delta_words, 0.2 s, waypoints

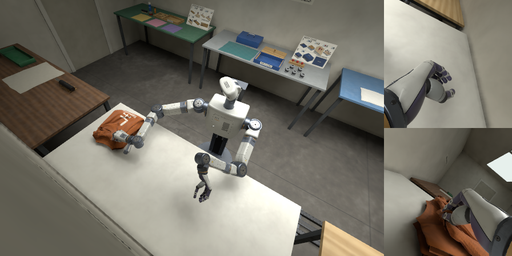R -516 1108 763, -66 71 26, -66 -71 26, 0, tips 15 38 125, 21 51 126, 2 50 127, -13 47 122, -28 49 109. L 105 1008 311, -54 47 -70, -84 -37 40, 24, tips 15 -27 124, 21 -66 125, 4 -67 125, -12 -67 122, -28 -69 109. Base. Camera 1183, 5 77 63, 100 -7 0

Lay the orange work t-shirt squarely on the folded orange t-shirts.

R right 2 up 3 near 2t506541477i497477488m503486492r500500500l500501500 L close 1t500500500i500500500m500500500r500499500l500500500 B500500500
